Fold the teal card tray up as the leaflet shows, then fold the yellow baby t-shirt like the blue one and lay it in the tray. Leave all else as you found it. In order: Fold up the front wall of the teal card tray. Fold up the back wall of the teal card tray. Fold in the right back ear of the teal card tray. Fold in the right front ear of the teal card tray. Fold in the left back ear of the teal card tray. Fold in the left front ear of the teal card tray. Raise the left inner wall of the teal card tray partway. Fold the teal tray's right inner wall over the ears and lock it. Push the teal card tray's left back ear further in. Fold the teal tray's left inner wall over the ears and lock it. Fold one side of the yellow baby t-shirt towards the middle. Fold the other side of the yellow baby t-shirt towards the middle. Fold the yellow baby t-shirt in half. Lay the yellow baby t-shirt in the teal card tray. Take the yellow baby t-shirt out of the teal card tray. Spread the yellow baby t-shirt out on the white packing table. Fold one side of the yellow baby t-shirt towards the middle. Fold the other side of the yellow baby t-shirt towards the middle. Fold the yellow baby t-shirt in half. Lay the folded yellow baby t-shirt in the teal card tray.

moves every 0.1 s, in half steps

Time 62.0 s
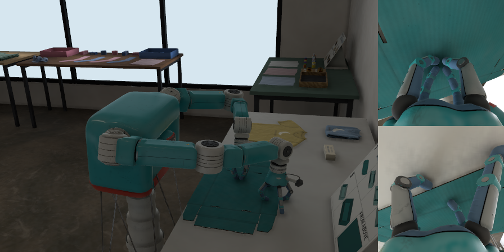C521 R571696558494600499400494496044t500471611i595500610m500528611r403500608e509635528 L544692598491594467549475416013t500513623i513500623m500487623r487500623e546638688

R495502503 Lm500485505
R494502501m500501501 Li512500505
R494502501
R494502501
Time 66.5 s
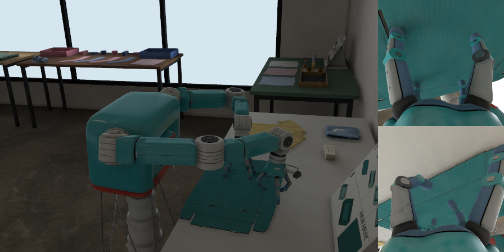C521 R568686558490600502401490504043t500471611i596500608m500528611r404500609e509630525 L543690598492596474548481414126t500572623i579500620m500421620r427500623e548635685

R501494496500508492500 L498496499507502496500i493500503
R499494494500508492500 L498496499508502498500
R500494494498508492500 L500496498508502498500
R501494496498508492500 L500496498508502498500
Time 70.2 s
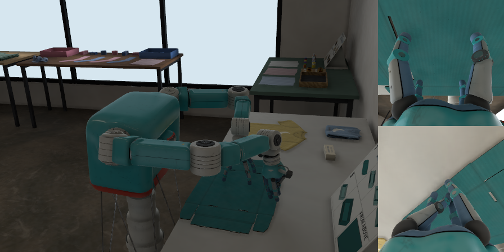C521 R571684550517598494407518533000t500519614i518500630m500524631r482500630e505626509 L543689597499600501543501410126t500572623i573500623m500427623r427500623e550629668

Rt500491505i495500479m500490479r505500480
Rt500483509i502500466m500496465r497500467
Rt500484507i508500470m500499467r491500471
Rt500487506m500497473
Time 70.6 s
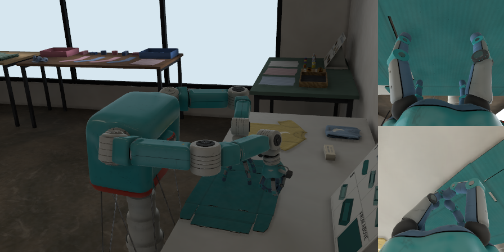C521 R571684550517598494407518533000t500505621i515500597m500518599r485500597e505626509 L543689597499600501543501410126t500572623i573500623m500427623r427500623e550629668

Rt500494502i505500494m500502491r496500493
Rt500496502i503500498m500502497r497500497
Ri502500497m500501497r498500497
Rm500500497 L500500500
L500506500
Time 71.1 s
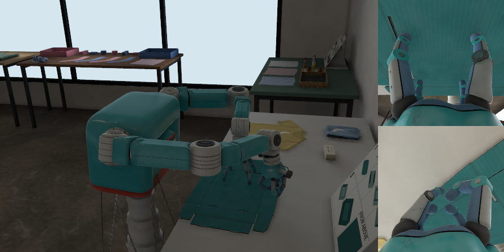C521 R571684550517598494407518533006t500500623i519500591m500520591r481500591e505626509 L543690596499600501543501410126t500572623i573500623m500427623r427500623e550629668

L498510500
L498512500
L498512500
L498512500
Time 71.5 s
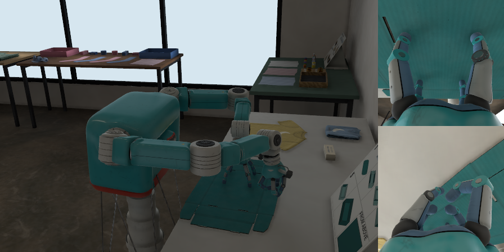C521 R571684550517598494407518533006t500500623i519500591m500520591r481500591e505626509 L543693596499600501543501410126t500572623i573500623m500427623r427500623e550631668

L498512500
L498510500
L499512502
L498514500
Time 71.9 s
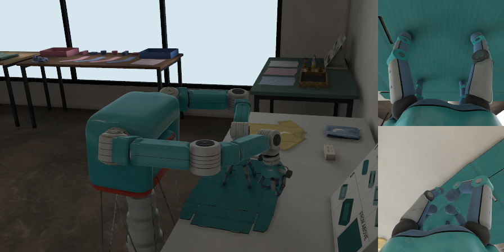C521 R571684550517598494407518533006t500500623i519500591m500520591r481500591e505626509 L543694596500600500543500410126t500573623i573500623m500427623r427500623e550632668

L498514500
hold
L499516502i499500501
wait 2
Lr501500501
Lt500500501
L497514503m500502501
L495514503i498500501
L491516504502498501500
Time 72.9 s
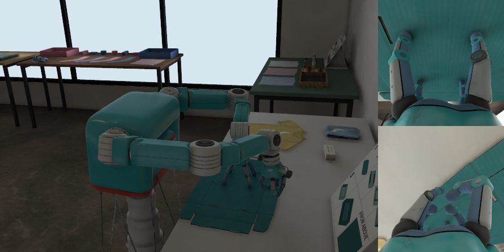C521 R571684550517598494407518533006t500500623i519500591m500520591r481500591e505626509 L543694596500600499543499410126t500573624i573500623m500427623r427500623e550632668

L489516505502496501500
L487516505t500499500r502500500
L485516506
L485516506502498501500i497500501r501500500
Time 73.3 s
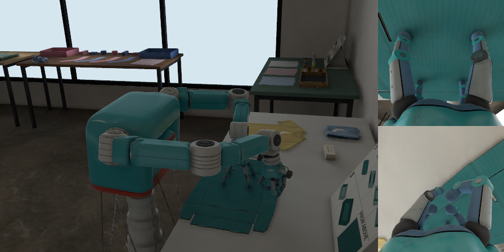C521 R571684550517598494407518533006t500500623i519500591m500520591r481500591e505626509 L542694597500600499545499411126t500575623i575500623m500427623r428500623e550632669

L487514507502498501500t500497501i496500502
L487516507502498501500t500496501i495500502m500503501
Li494500502
Lt500495502
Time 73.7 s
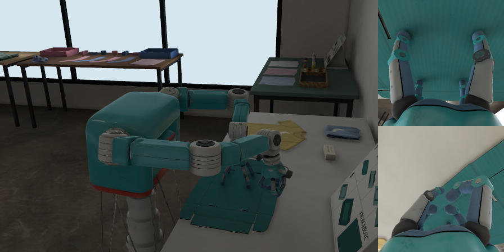C521 R571684550517598494407518533006t500500623i519500591m500520591r481500591e505626509 L541694597500600500546500411126t500575622i575500622m500427623r427500623e550632669

Li493500503
Lt500494502
Li492500503
Lt500493502i491500503
Lt500493503r501500501
Lt500493503i491500503
hold
L493518504t500492503i490500504
L499520502m500503501
L502520501
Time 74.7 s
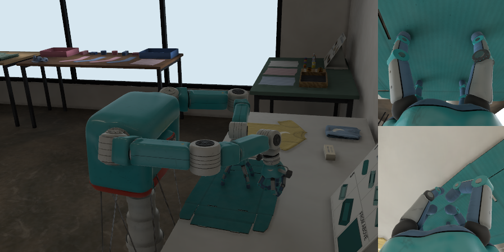C521 R571684550517598494407518533006t500500623i519500591m500520591r481500591e505626509 L542694597500600499546499411126t500574623i574500622m500426623r427500623e550632669

L508522498t500492503r501500501
L512522497i489500504
L516522496
L512522499m500505502
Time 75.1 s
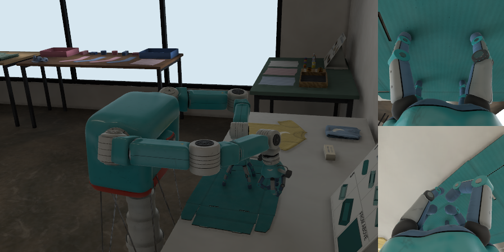C521 R571684550517598494407518533006t500500623i519500591m500520591r481500591e505626509 L543694596501600499545499411126t500572623i573500623m500426622r426500623e550632668

L507520502
Lm500506503r503500501
hold
Lr504500501
Lm500506502
Lm500507502
R504506501497500497500 Lr504500501
R507516504496500491500
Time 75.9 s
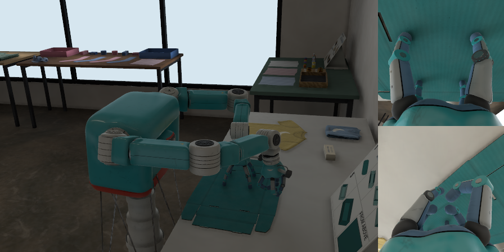C521 R571684550518598493408519533006t500500623i519500591m500520591r481500591e505627509 L543694596501600499545499411126t500572623i573500623m500426623r426500623e550632668

R509522510497500486500 Lm500507503r505500502
R509524510496500484500 Lt500494502
R509524510494500485500
R511524510494500485500 Lm500508503
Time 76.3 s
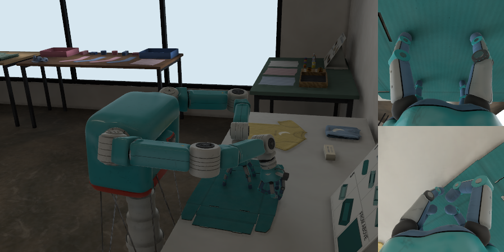C521 R573689552528595490410530532006t500500623i519500591m500520591r481500591e505629509 L543694596501600499545499411126t500572623i573500623m500426623r426500623e550632668

R508518508497498486500 Lr505500502
R503510505 Lt500495502r506500502
Lm500508503
Lm500509503
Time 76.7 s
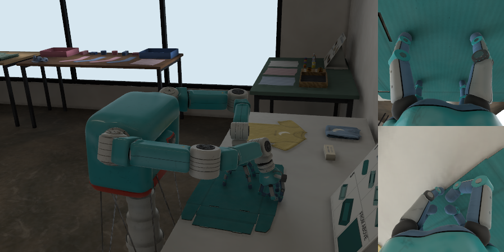C521 R574692553534593488412536531006t500500623i519500591m500520591r481500591e505630509 L543694596501600499545499411126t500572623i573500623m500426623r427500623e550632668

hold
Lr506500503
hold
R505502497
Lm500509504
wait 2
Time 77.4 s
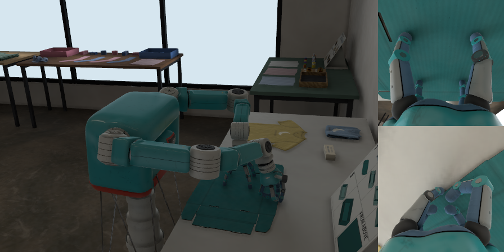C521 R574692552534593488412536531006t500500623i519500591m500520591r481500591e505630509 L543694596500600499545499411126t500572623i573500623m500427623r427500623e550632668

Lt500496502m500510503
R502500501 L505522503
R502502501 Lr507500502
R502504500 Li491500503
Lt500496501
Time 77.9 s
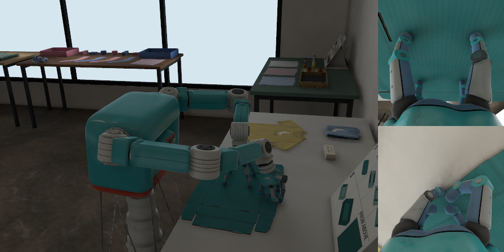C521 R574693553534593488412536531006t500500623i519500591m500520591r481500591e505630509 L543694596501600499545499411126t500572624i572500623m500427623r427500623e550632668

R502504500
R502504500
R502506500
R502504500
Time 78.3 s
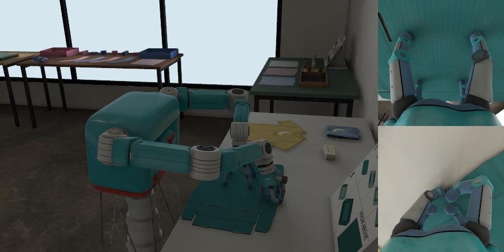C521 R574694553534593488412536531006t500500623i519500591m500520591r481500591e505631509 L543694596501600499545499411126t500572623i572500623m500427623r427500623e550632668

R502500500 Lt500496501
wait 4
Lt500497502
hold
R500500500
R498500500 Li492500503r507500503
R496502501t500501500
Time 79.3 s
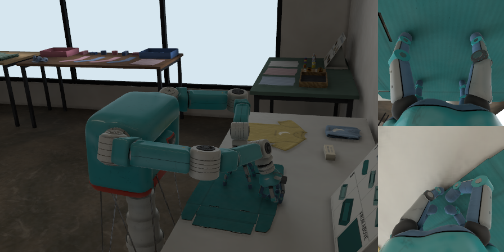C521 R574693553534593488412536531007t500499623i519500591m500520591r481500591e505631509 L543694596501600499545499411126t500572624i572500623m500427623r427500623e550632668

R496502501
R498500500501502506500
R500500500503502514500 Lt500497501
R502500501505500519500t500502498
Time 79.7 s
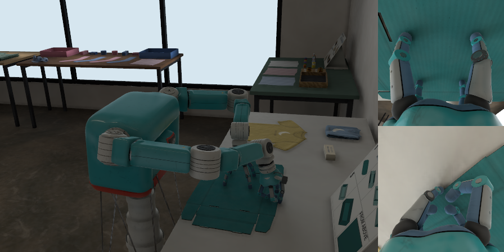C521 R573693553528595490410530532008t500498625i519500591m500520591r481500591e505631510 L543694596501600499545499411126t500572624i572500623m500427623r427500623e550632668

R504500499507500521500
R504500499508500523500t500503498 Lm500510504
R504500499508500523500t500503498 Lt500497501
R504500499508500523500t500504498
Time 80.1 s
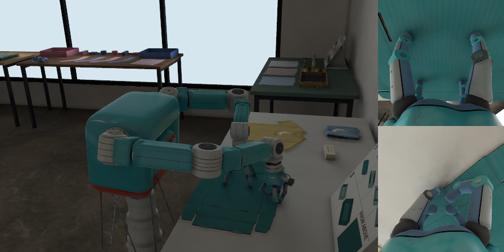C521 R573693553514599495407515533007t500499624i519500591m500520591r481500591e507632515 L543694596500600499545499411126t500572623i572500623m500427623r427500623e550632668

R504498499507500521500 Li492500502
R504498499507500521500
R503498497508500523500 L505522503502498501500m500510503
R503496497505500519500 Lt500497501
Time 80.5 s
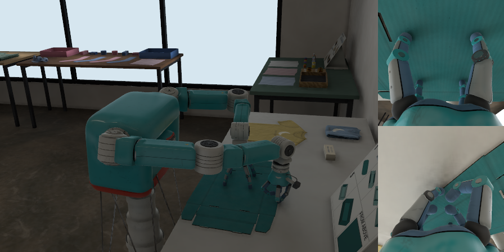C521 R573693553496600502406496533006t500501623i519500591m500520591r481500591e508633524 L543694596500600499545499411126t500572623i572500623m500427623r427500623e550632668

R504494499504500516500 Li493500503m500510503
R502492500502500510500
R500492500501500504500t500501500
R500494500t500498501
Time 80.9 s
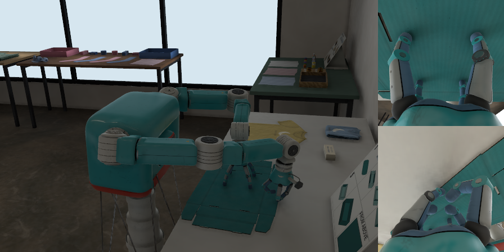C521 R573692553490599503406490533004t500502622i519500591m500520591r481500591e509633531 L543694596501600499545499411126t500573623i572500623m500427623r427500623e550632668

R500494500
R500494500
Lt500498501i494500503
Lr507500502
hold
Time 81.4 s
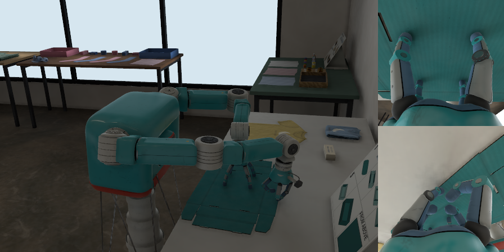C521 R573691553490599503406490533006t500500623i519500591m500520591r481500591e509633530 L543694596501600499545499411126t500573623i572500624m500428623r427500623e550632668

Li494500502
R499494494500496500500
R497484486501488498500
R490470476501478498500 Lm500509503
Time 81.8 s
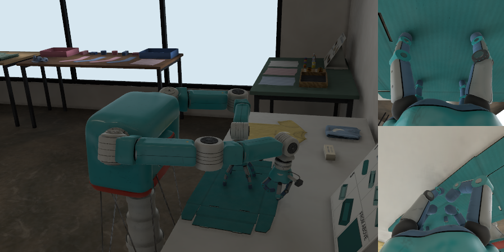C521 R572688551492600503404491527006t500500623i519500591m500520591r481500591e509632526 L543694596501600499545499411126t500573623i572500624m500428623r427500623e550632668

R484460469501468496500
R480460470501464496500 Li494500502r508500503
R479468474501464496500
R477478481501464498500 Li495500501
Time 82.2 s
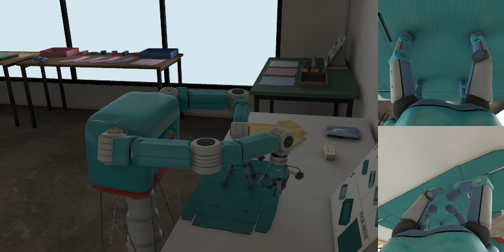C521 R567681545495600501400495501006t500500623i519500591m500520591r481500591e506627513 L543694596501600499545499411126t500573623i572500623m500428623r427500623e550632668

R474488486504464499500
R467494492504464501500
R460494496502464501500 Li495500502
R452494500502464501500
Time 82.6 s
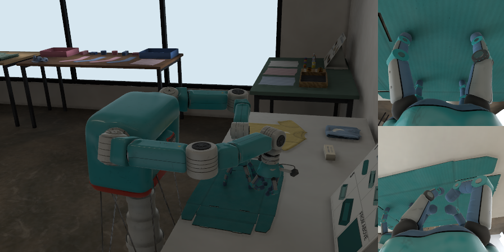C521 R560679544495600502403496477006t500500623i519500591m500520591r481500591e503626503 L543694596500600499545499411126t500573623i572500623m500427623r427500623e550632668

R449494501502464501500
R445496503505464503500
R440496507505464503500
R438496509502464501500 Lr507500503
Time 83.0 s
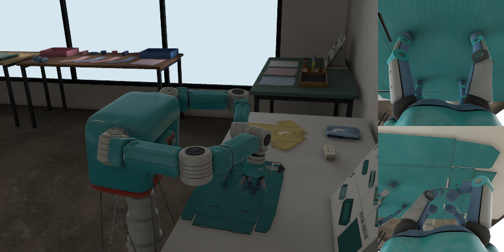C521 R546678545494600503414496449006t500500623i519500591m500520591r481500591e498626494 L543694596500600499545499411126t500573623i572500623m500427623r427500623e550632668

R438496509502464501500
R439498511503464503500
R439500513503464503500 Li496500502
R444498514504464501500
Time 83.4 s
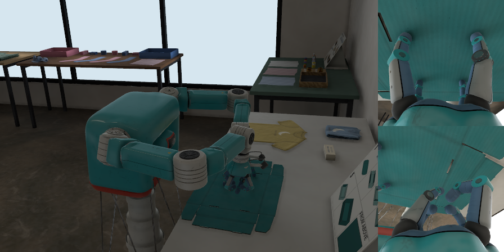C521 R533678547493600502431497427006t500500623i519500591m500520591r481500591e494626488 L543694596500600499545499411126t500573623i572500623m500427623r427500623e550632668

R448498513504464501500
R452500516502464501500
R455500518502466501500
R456502521502464500500
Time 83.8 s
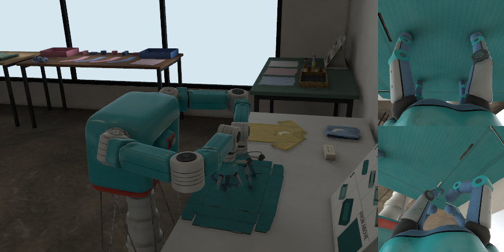C521 R522678551492600502453498412006t500500623i519500591m500520591r481500591e492626486 L543694596500600499545499411126t500573623i572500623m500427623r427500623e550632668

R459504525504464499500 Lm500508503
R459506527504464499500
R460506529502464500500 Lt500498500
R458506529502464500500
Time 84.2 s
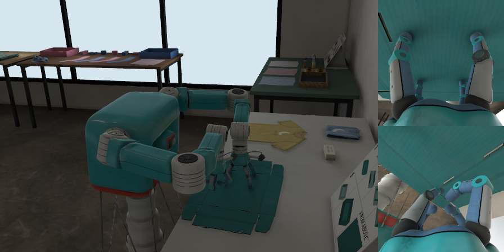C521 R513680557493600502479500402006t500500623i519500591m500520591r481500591e493627487 L543694596500600499545499411126t500573623i572500623m500427623r427500623e550632668

R460508529502464500500
R460510531504464499500 Lt500498501
R460510531504464501500
R462510528502464500500
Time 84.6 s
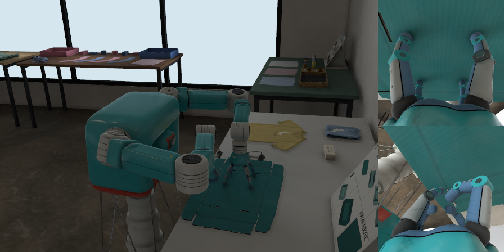C521 R503682563493600502506503400006t500500623i519500591m500520591r481500591e495629490 L543694596500600500545499411126t500573623i572500623m500428623r427500623e550632668

R463512526502464500500
R462512522504464499500 Li497500502
R461514518504464499500 Lr507500502
R461518518502464500500
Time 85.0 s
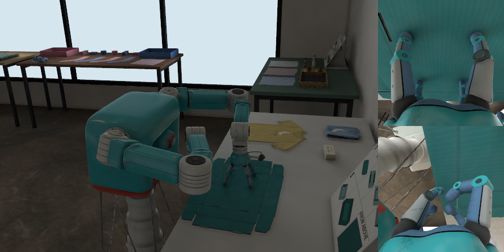C521 R495685568494600502533504406006t500500623i519500591m500520591r481500591e497632493 L543694596500600500545499411126t500573623i573500624m500428623r427500623e550632668

R459522517502464500500
R464528513504464499500 Li496500501
R471534509502464501500
R483538506502474501500 Lt500498502
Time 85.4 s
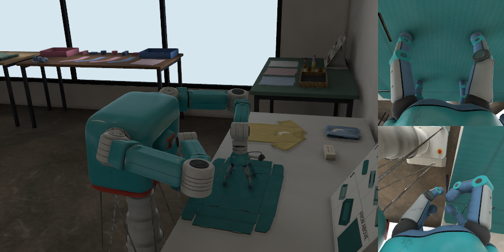C521 R487692570493600502556505418006t500500623i519500591m500520591r481500591e499637497 L543694596501600499545499411126t500573623i573500623m500427623r427500623e550632668

R495542503
R500530500500498500500 Li496500501r507500503
R502512500
Li497500501
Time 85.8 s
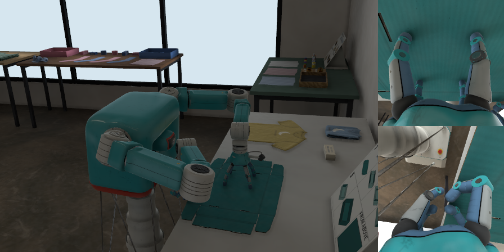C521 R487698570494600502558505419006t500500623i519500591m500520591r481500591e498641497 L544694596500600499545499411126t500573624i572500623m500427623r427500623e550632668

Lt500498500
hold
R506498499
R513498495
R519498493
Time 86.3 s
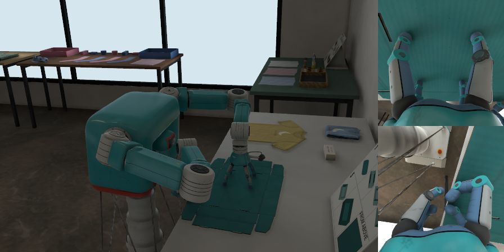C521 R488697570494600502558505419006t500500623i519500591m500520591r481500591e498641497 L544694596500600499546499411126t500573623i573500623m500427623r427500623e550632668

R521498493
R517498494 Lm500507502
R512496497
R508492498
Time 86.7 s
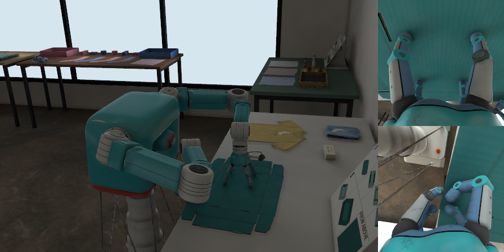C521 R491697569493600502558506419007t500500623i519500591m500520591r481500591e497640495 L544694596500600499546499411126t500573623i573500623m500427623r427500623e550632668

R506490499
R506488499
R508488498t500502499
R510488498t500503499
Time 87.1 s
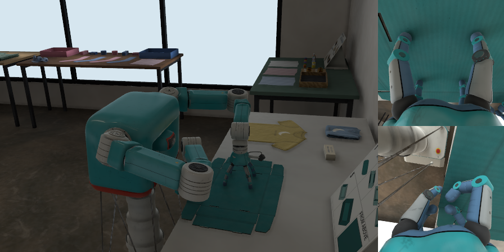C521 R492695569493600502558506419009t500497624i519500591m500520591r481500591e497639495 L544694596500600499546499411126t500573623i573500623m500427623r427500623e550632668

R510486498t500504498 Lm500507503
R510484498t500506497
R510486500t500507496
R508488500t500508496 Li497500502
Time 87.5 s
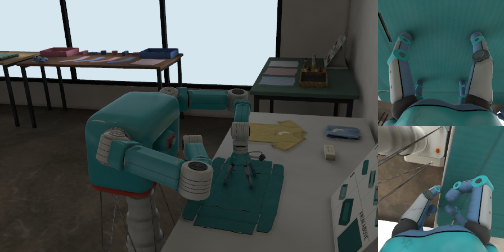C521 R493693568493600502558506419010t500496625i519500591m500520591r481500591e497637495 L544694596500600499546499411126t500573623i573500623m500427623r427500623e550632668

Rt500508495 Lt500497501r507500502
Rt500505497
Rt500499501
Rt500497502
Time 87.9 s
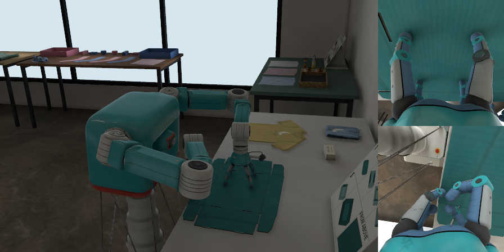C521 R494692568494600502558506419003t500503622i519500591m500520591r481500591e497637494 L544694596500600500546499411126t500573623i573500623m500427623r427500623e550632668

Li497500501 B494500500
B480500500
B465500500
B456500500
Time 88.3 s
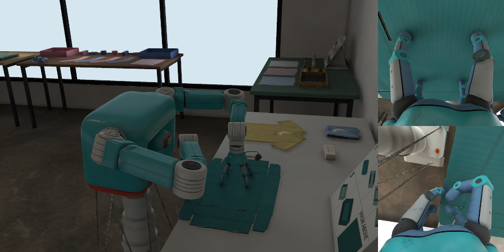C521 R486692570493600502558506419006t500501623i519500591m500520591r481500591e489637497 L538694598500600500546500411126t500573623i574500623m500428623r428500623e542632670

Lt500496502i496500501r506500503 B454500500
B460500500
B472500500
Lm500506502
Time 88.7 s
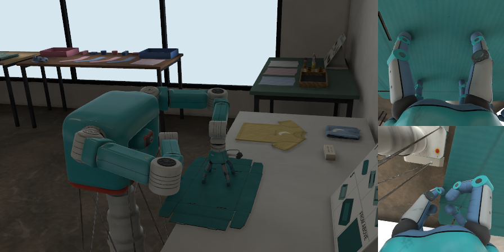C521 R470692575494600502558505419006t500500623i519500591m500520591r481500591e474637502 L521694603500600499546499411126t500573623i573500623m500428623r428500624e526633675

R504500499 Li496500502r505500502
hold
Li495500502
Lt500496501
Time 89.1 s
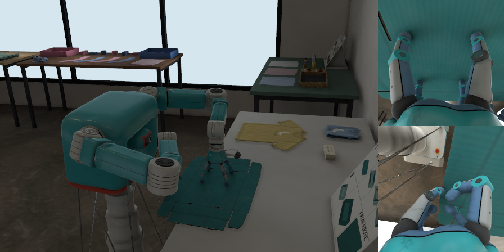C521 R469692575493600502558506419006t500500623i519500591m500520591r481500591e473637502 L521694603500600499546499411126t500573623i573500623m500428623r428500624e525632675

hold
hold
R491498504499496494500 L500498500500500500500r505500501
R481496507498490490500
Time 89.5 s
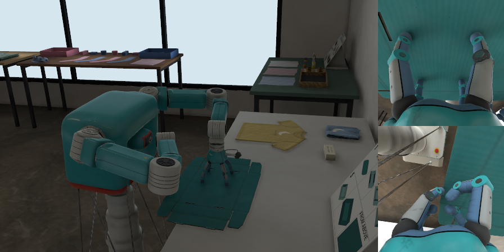C521 R469692576495600502559504419006t500500623i519500591m500520591r481500591e474637502 L521694603500600499546500411126t500572623i573500623m500429624r429500624e526632675

R479498507497486486500 Lt500496502i495500502m500504502r503500501
R481502507495488487500 Lt500500501m500502501r499500500
R489510505496492493500 Li497500501m500501500
R495516503 Li498500501r498500499
